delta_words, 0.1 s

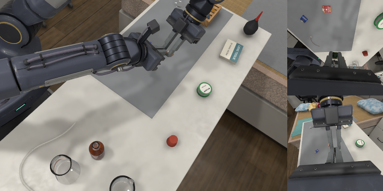R 115 575 460, 63 58 52, 63 0 -77, 4. L 140 594 479, -44 82 -36, 64 0 -77, 17. Camera 1517, 9 88 46, 99 -10 0

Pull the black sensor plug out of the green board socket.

R left 5 up 6 near 5 close 4 L right 0 close 16
